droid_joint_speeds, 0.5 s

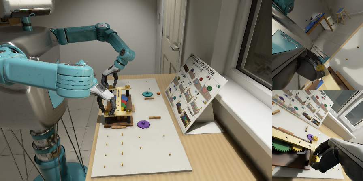R joints 98 31 -108 136 50 -102 131, 388 -133 93, 0 1 -100, 91 -42 0, 21, tips 16 28 124, 24 64 125, 6 64 125. L joints 101 24 -110 89 125 -93 -126, 389 137 94, 0 0 -100, 100 -9 0, 21, tips 16 -29 125, 25 -64 125, 7 -66 126. Torso joints 321. Base. Camera 480 -863 564, 5 89 -45, 100 -6 -1

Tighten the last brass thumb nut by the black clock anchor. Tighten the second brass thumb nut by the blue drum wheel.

[0.30, 0.65, -0.36, 0.12, -0.36, 1.44, -1.75, 0.62, -0.001, -0.018, 0.000, 0.001, 0.017, 0.000, 0.000, 0.017, 0.000, 0.06, 0.55, -0.07, 0.38, 0.18, 0.91, 1.22, 0.63, -0.001, 0.015, 0.000, 0.000, -0.018, 0.000, 0.000, -0.015, 0.001, 0.001, 0.000, 0.000, 0.000]
